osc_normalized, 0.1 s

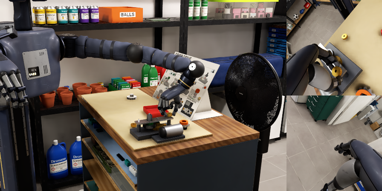R 454 -353 306, 0 0 -100, 100 0 0, 96, tips 15 -12 123, 21 106 124, 4 106 125, -13 107 122, -28 104 102. L 585 305 96, 0 0 -100, 76 65 0, 21, tips 15 -27 124, 24 -63 125, 6 -63 125, -10 -40 66, -21 -39 60. Base. Camera 1283 -882 590, -55 78 -29, 82 58 0

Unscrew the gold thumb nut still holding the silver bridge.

[0.000, 0.000, 0.000, 0.000, 0.000, 0.000, -1.00, 0.000, 0.000, 0.000, 0.000, 0.000, 0.000, 0.000, 0.000, 0.000, 0.000, 0.000, 0.000, 0.000, 0.000, 0.000, -0.001, 0.004, 0.000, 0.006, 0.008, 0.027, 0.92, 0.000, -0.029, -0.013, 0.001, 0.020, -0.007, 0.000, 0.014, -0.007, 0.000, 0.000, 0.000, 0.006, 0.005, -0.004, 0.000, 0.000, 0.000]
